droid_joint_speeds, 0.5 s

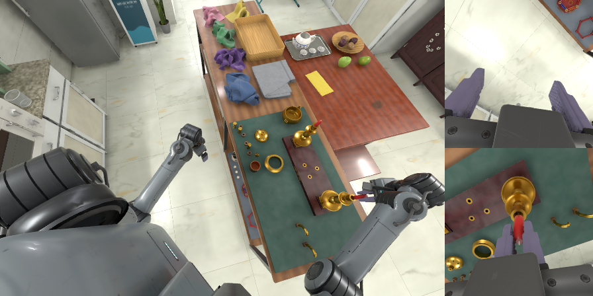R joints 38 3 0 64 10 -103 33, 632 -290 305, 0 0 -100, -71 -71 0, 15. L joints -17 -4 16 111 5 -94 -21, 318 338 165, 0 0 -100, 0 -100 0, 94. Torso joints 670. Base. Camera 199 40 977, 26 26 -93, 72 -70 0

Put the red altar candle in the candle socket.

[0.02, 0.00, 0.00, -0.03, 0.00, 0.02, 0.00, 0.87, 0.00, 0.00, 0.00, 0.00, 0.00, 0.00, 0.00, 0.00, 0.000, 0.000, 0.000, 0.000]
